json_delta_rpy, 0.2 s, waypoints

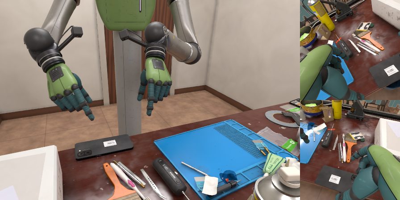R 620 -100 129, -13 48 -87, 98 22 -2, 60, tips 15 -4 124, 15 98 126, 7 44 75, -10 40 66, -22 39 60. L 595 55 124, 6 -26 -96, -98 -22 0, 59, tips 15 4 124, 15 -97 125, 6 -44 74, -10 -40 66, -22 -39 60. Camera 1145 19 382, -91 9 -41, 9 100 2

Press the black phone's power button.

{"right": {"position": {"x": 4.0, "y": 9.1, "z": -34.1}, "rotation": {"roll": 5.8, "pitch": 0.7, "yaw": 2.0}, "thumb": {"thumb_x": 0.0, "thumb_y": -0.3, "thumb_z": -0.1}, "index": {"index_x": -0.2, "index_y": -0.6, "index_z": -0.6}, "middle": {"middle_x": 0.0, "middle_y": 0.0, "middle_z": 0.1}, "ring": {"ring_x": -0.1, "ring_y": 0.3, "ring_z": 0.6}, "little": {"little_x": 0.6, "little_y": 0.0, "little_z": 0.6}}, "left": {"position": {"x": 5.5, "y": -42.3, "z": -23.7}, "rotation": {"roll": -3.6, "pitch": -0.6, "yaw": 2.0}, "thumb": {"thumb_x": 0.1, "thumb_y": 0.4, "thumb_z": -0.1}, "index": {"index_x": 0.0, "index_y": -0.3, "index_z": 0.0}, "middle": {"middle_x": -0.7, "middle_y": 0.0, "middle_z": 0.0}, "ring": {"ring_x": 0.0, "ring_y": -0.3, "ring_z": 0.9}, "little": {"little_x": 0.3, "little_y": 0.0, "little_z": 0.7}}}
